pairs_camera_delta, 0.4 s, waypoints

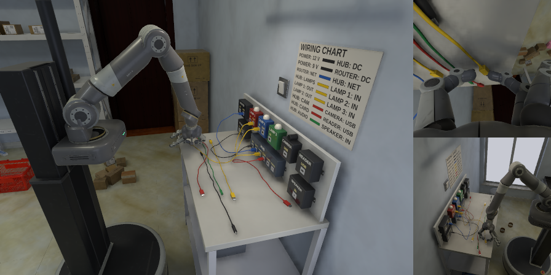R -88 32 1385, -3 55 84, -100 -3 -2, 22, tips 0 -24 158, 30 122 159, 0 21 160, -30 125 157. Camera 671, -1 -89 -45

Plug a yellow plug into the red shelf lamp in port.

position x=+0 y=+14 z=+9 rotation rx=+0.1 ry=+0.2 rz=-0.1 grip=-1 thumb thumb_x=+0 thumb_y=+0 thumb_z=+0 index index_x=+0 index_y=+3 index_z=-3 middle middle_x=+0 middle_y=+1 middle_z=+0 ring ring_x=+0 ring_y=+0 ring_z=+0
